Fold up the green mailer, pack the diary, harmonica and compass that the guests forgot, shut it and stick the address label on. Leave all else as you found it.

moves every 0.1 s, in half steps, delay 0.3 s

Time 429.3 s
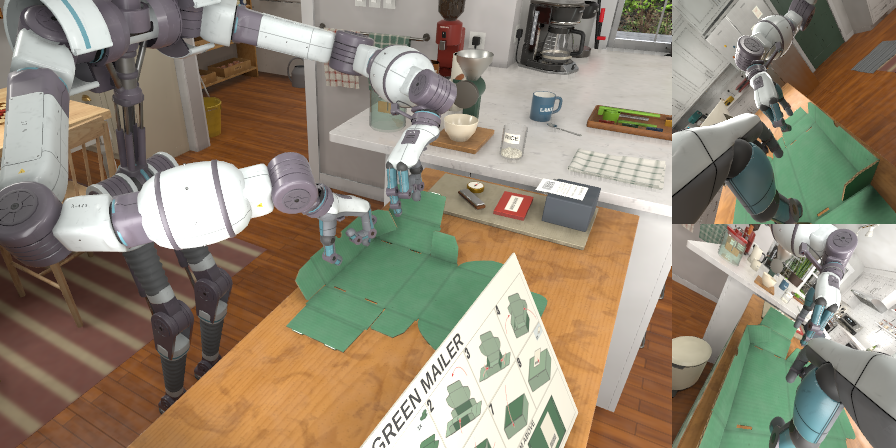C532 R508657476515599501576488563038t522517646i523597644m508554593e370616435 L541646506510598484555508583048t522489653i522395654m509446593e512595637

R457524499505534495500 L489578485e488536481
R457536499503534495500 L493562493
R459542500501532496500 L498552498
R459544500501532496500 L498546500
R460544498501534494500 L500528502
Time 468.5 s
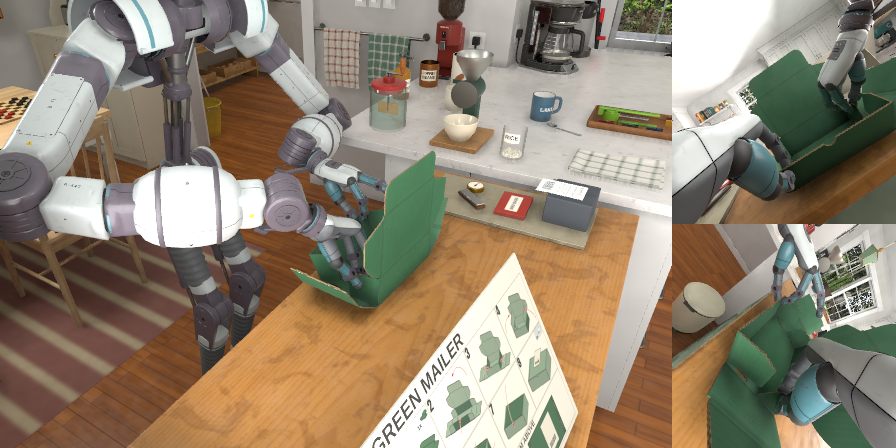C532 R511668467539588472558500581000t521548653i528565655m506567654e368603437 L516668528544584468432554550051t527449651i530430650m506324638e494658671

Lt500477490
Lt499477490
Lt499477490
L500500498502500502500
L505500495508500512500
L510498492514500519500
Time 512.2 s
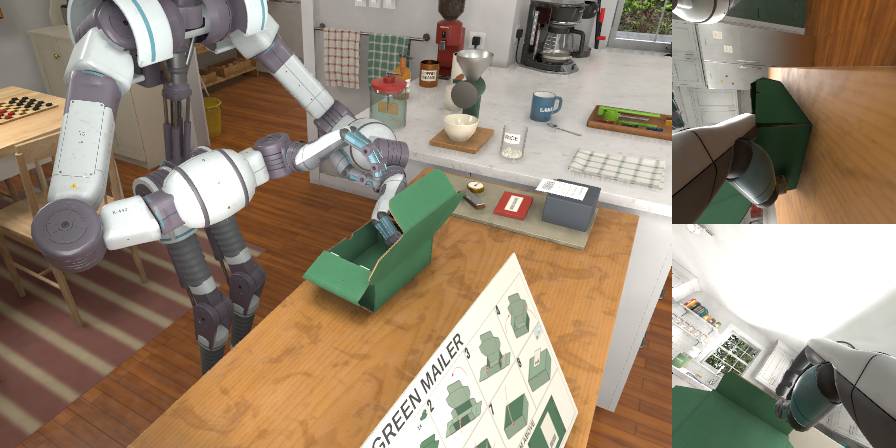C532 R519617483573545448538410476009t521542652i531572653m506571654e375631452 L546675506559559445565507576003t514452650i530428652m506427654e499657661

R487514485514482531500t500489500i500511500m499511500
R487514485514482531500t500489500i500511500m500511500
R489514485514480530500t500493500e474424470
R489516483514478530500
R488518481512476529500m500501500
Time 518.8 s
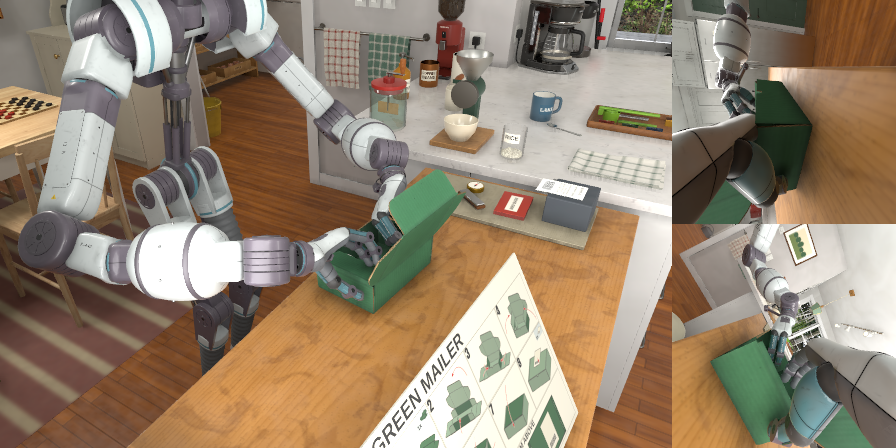C532 R514665465567574508536459584062t521516653i530599654m506599654e363644462 L545675506559559445564507576003t514452650i530428652m506427654e499656661

R498510500485504493500t500506500i500499500m500500499
R498512500487504493500t500518498i500493498m500500498
R498514498487506493500t502528495i500483496m500497498
R498514500485506493500t503527494i500482496m500494498
R496514501487506495500t503524494i500483496m500490498
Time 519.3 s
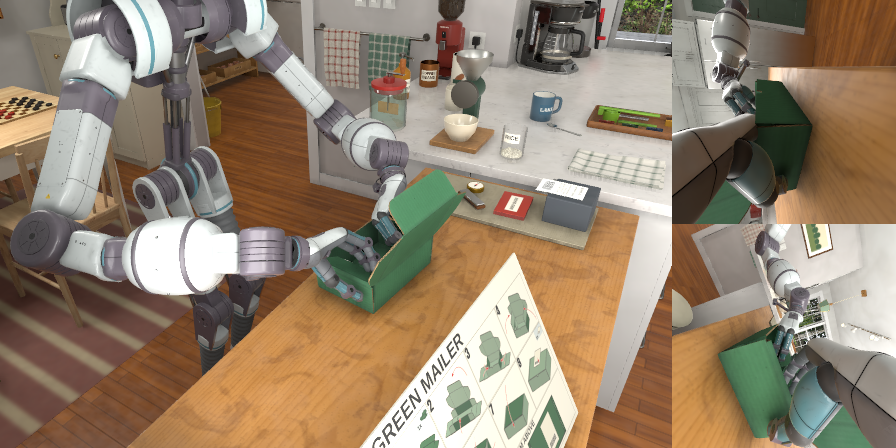C532 R513666464570571496537468587052t522517653i530593655m506586654e359644463 L545675506559559445564507576003t514452650i530428652m506427654e499656661

R497514504487506495500t504521495i500488498m500491499
R499514504487506493500t504520495i500491498m500492499
R499516506487506493500t504520495i500493499m500494500
R501518506487506493500t504516496i500495500m500496500
R501520506487506493500t505510498i500498501m500498501e482506509
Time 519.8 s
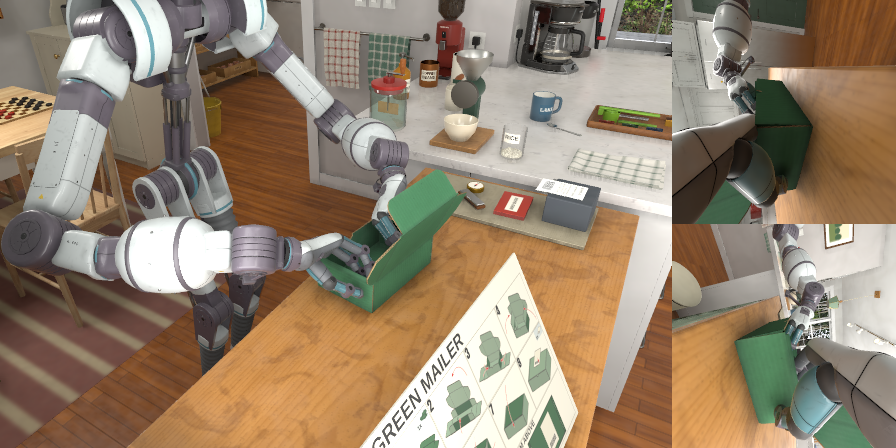C532 R512669463574565482541478588016t520538650i530571650m506578651e353644465 L545675506559559444565507576003t514452650i530429652m506427654e499656661

R501520506489506494500t505503500i500501501m500501502
R503520507489506494500t506499501i500503501m500503502
Rt504497501i500504501m500504501
R503510505t502496501i500504501m500503501
Rt501499501i500500501m500499501
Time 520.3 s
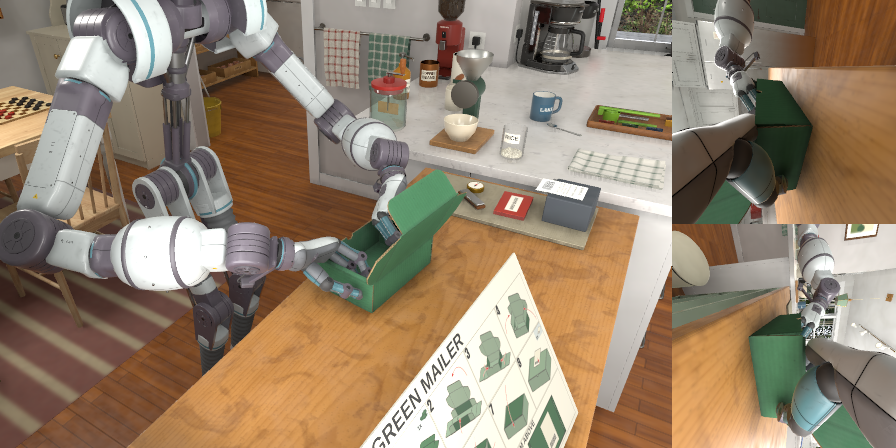C532 R511672462576557469546486588009t519542651i530571652m506572652e348645467 L545675506558559444565507576003t514452650i530429652m506427654e500656661

Rt500499501
Ri500499500
Ri500498500
R503510496t500510498i500493498m500497499
R499510494t501520494i499487495m500494497
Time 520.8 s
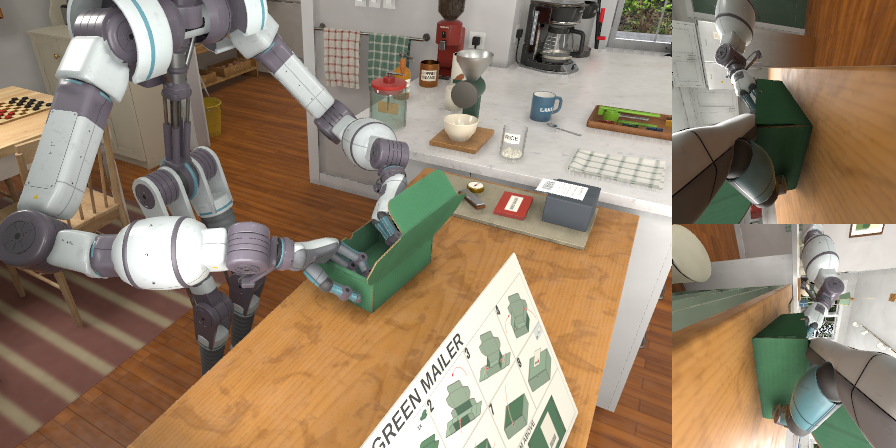C532 R511672463576556468547487587017t523537652i530575654m506574654e348646468 L546675506558559444565507576003t514452650i530429652m506427654e500656661

R498512491t502527490i499483493m500491496
R498514491
Rt503523491i500488495m500495498
Ri500487495m501494498
Rt503523492i500486495m501493498
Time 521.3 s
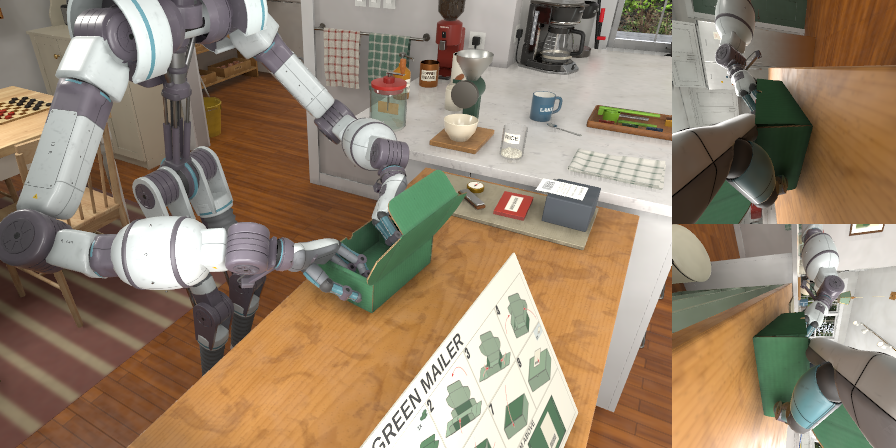C532 R511673462575557467548487587005t522543651i529568652m506569652e348646468 L546675506558559444565507576003t514452650i530429652m506427654e500656661

Ri500485495
Rt503524491i500484494m500492497
R499518494
R499524494495496495500
R499530494
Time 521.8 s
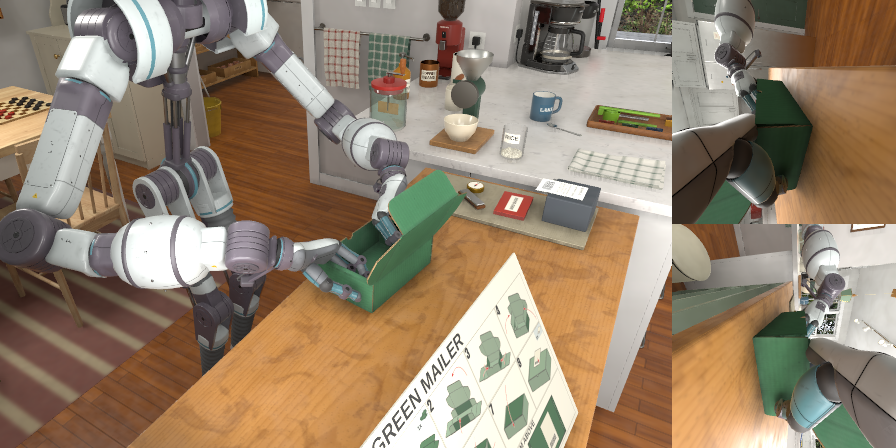C532 R511673462575557466549487586004t522544651i529568653m506569653e348645468 L546675506558559444565507576003t514452650i530429652m506427654e500656661

R499536494
R501542494495496495500
R501546494
R501546494493496494500
R501548494493498496500
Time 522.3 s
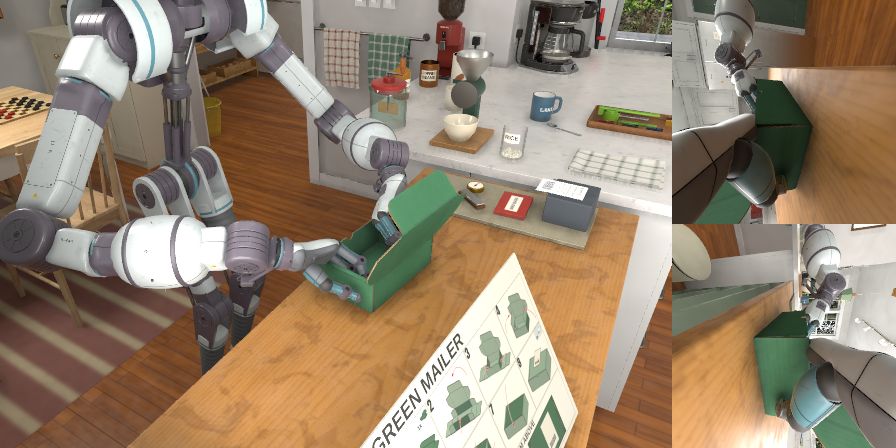C532 R511673462574557465550487586003t521545651i530568653m506569653e348645468 L546675507558559444565507576003t514452650i530428652m506427654e500656661

R503550495493498496500
R503552496491498496500
R503552496489500496500
R505554497489502496500
R505556497487502495500
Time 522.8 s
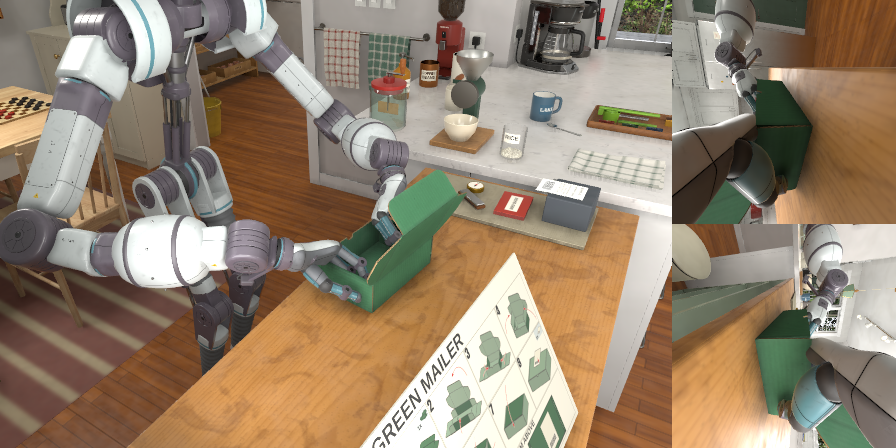C532 R510674462573558464552488585003t517546651i530569654m506570653e348646469 L545675507558559444565507576003t514452650i530428652m506427654e500656661

R505558497485504495500
hold
R506506493502498500500 L506506493500500500500
R506506493500500500500
hold
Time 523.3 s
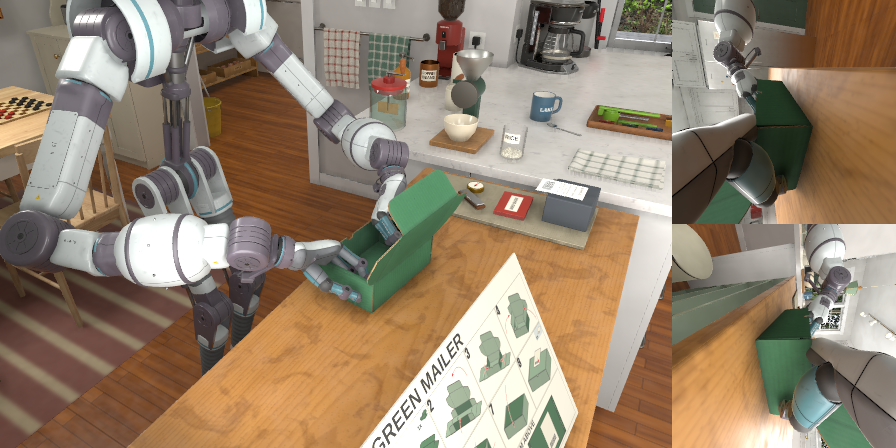C532 R510674462570560462554490584003t516547650i530570654m506570654e349648470 L545675507558559444565507576003t514452650i530429652m506427654e500656661

R502510500
hold
R503508495498498500500 L501508496500498500500
R510508482498494500500t507523492 L502506490500494500500t509482495i499507498m500509497
R514508472500492500500 L499506484500492500500t509486496i499505498m500508497
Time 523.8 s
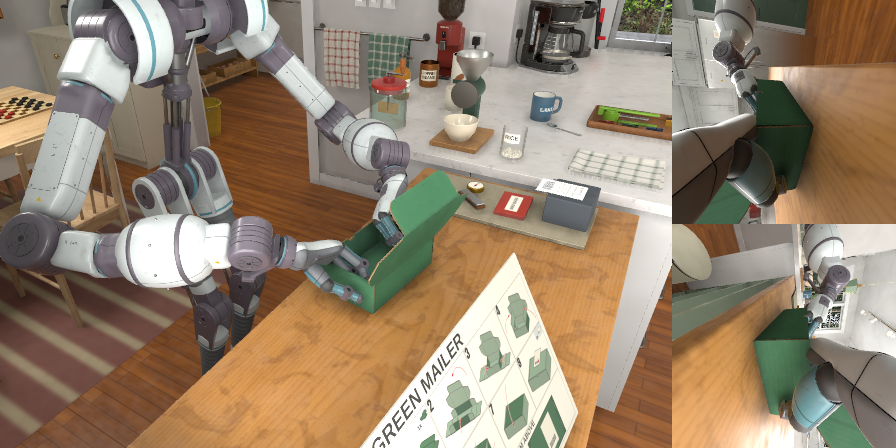C532 R511674461570561463554489583003t516546650i530570654m506570654e349647469 L546675506558560445564508576003t514452650i530429652m506427654e500657660

R514508470500492500500 L498506481500490500500t509483495i499508497m500509497
R514508470500490500500 L498506481500490500500t509480493i499510496m500510496
R514508472500490500500 L499508484500490500500t509477491i500512495m500511495
R516508473500490500500 L499508484500490500500
R516510473500490500500 L499508484500490500500t509476491i500513495m501513495
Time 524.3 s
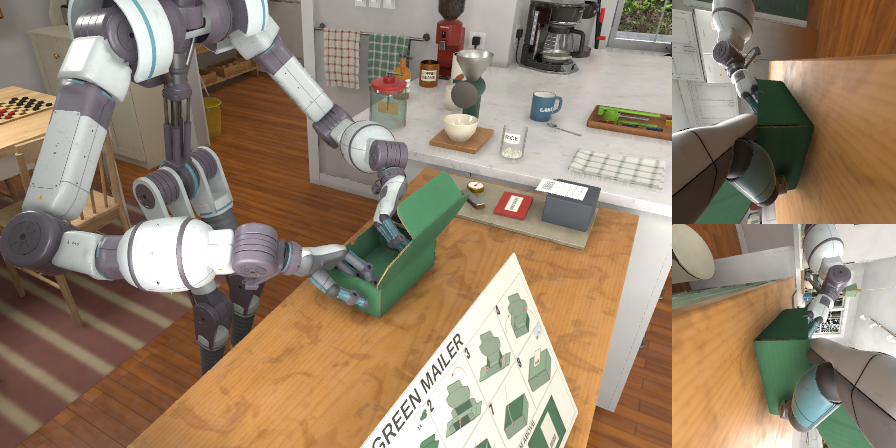C532 R514674457572560466550490586003t516546651i530570654m506570654e352645466 L547675503561560448560507579004t515452651i530428653m506427655e497659656

R511508478500492500500 L499508487500492500500t509478492i499511496m501512495
R504508489 L497508493t508485495i499507498m501509496
Lt507485495
hold
hold
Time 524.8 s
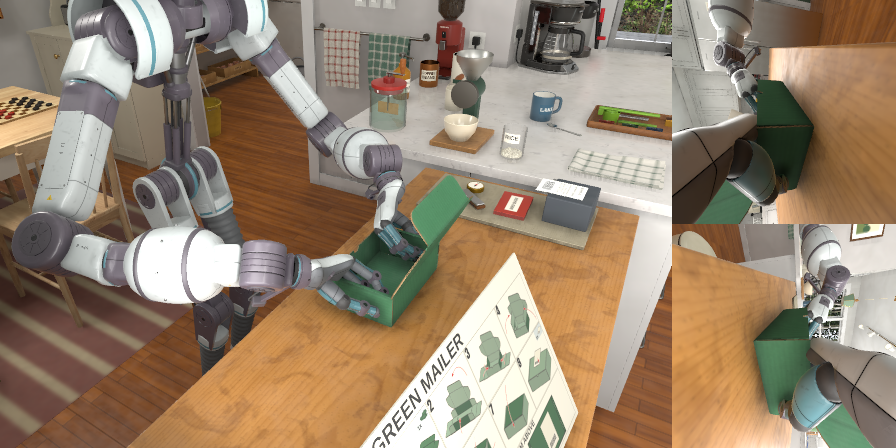C532 R518674450575560472542489590003t516546651i530570654m506570654e359645464 L547675499565559453554507584003t515451651i530428652m506427655e492663649

Rt504513496i499490497m500494498 Lt504491498i500504499m500505498
Rt500501500i500499500m500499500 Lt500499500i500501500m500501500
Rt500499500i500501500m500501500 Lt500501500i500499500m500499500
L500506500
Rt501500499i500500499m500501499 Lt501500500i500499500m500499500
Rt501499500i500501500 Lt501501500i500499500m500499500
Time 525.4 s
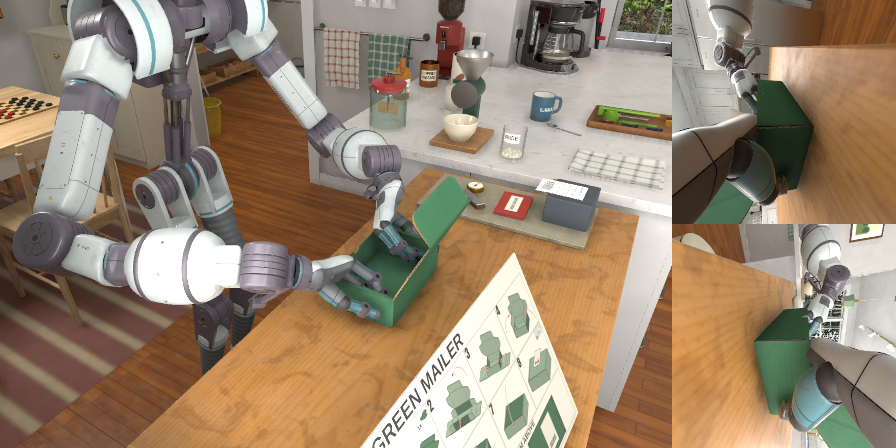C532 R518674449575560473542489590005t515545651i530571655m506571655e360644464 L547675498566560454553507584006t514453651i530427653m507426655e492663649

Rt501496500i500504500m500504500 Lt501504500i500495500m500495500
R498506500498500500500t503489501i500510500m500509500 Lt504512501i500490501m500491500
Rt504489502i500510500m500510500 Lt505512501i500489501m500492499
Rt504493502 Lt505509501i500493501m499496499
Lt503504501i500498501
Li500501500
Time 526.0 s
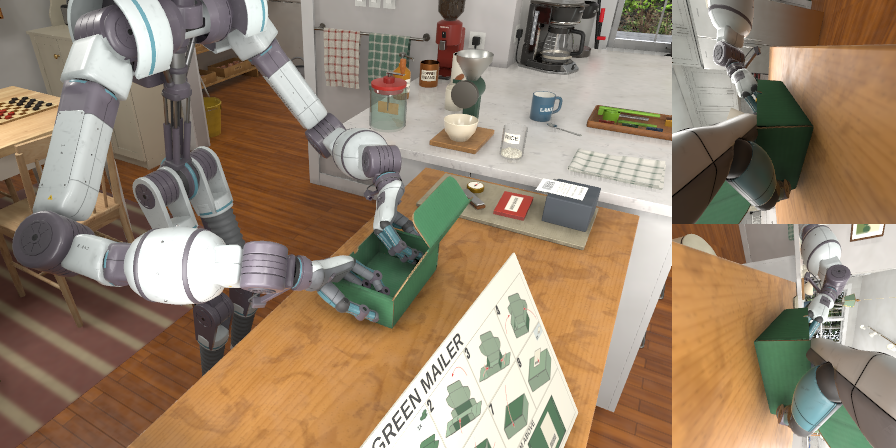C532 R518674449574561472542490590016t517540651i530576654m506577654e360644463 L547675498565560454553507585018t516459652i530421654m507420655e492663649

R500504500t501500500 L500502500i500502500
R500500500 L500498500
R500496500 L500496500
R500492500 L500494500498500500500t501500500
R500492502 L500492500
R500492502 L500492500
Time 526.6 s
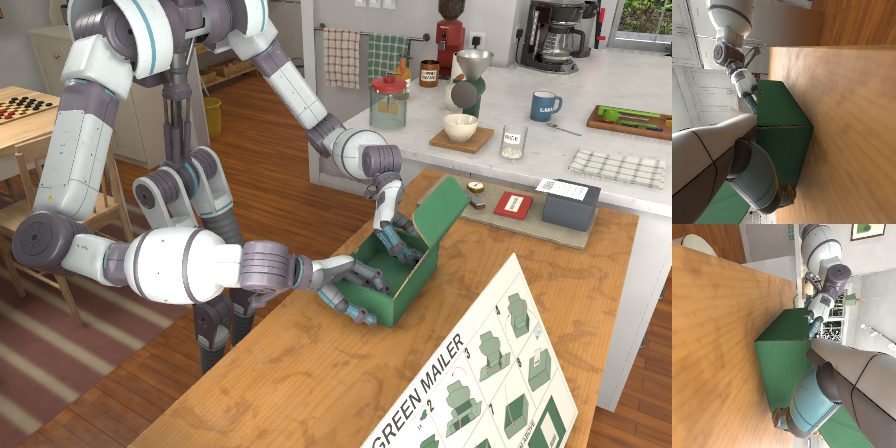C532 R518674449574561472542490590030t521533653i530583654m506584654e360644463 L547675498565560454553507585031t521468653i530416655m506416654e492663649

R497478504501500506500 L498486500502502502500
R494450509504504519500 L498472500507506507500
R490434510509510524500 L498458500510508512500
R481444502518512520500 L496458499511510517500
R476456497527512518500 L493460503508506520500
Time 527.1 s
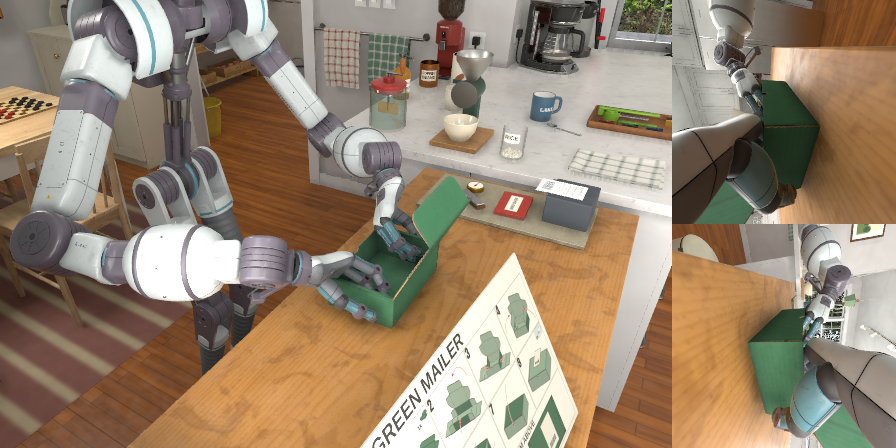C532 R518671450574562472542491590030t521533653i530583654m506584654e360642462 L546672498565560454553508584031t521468653i530416655m506416654e493663649

R477456493530514514500 L494458511505496526500
R476456495528516514500 L494456517502490531500
R476458497528516514500 L496458522500488531500e499500494
R477456501526516514500 L497456524500486531500
R474462505525518515500 L499458526504486531500
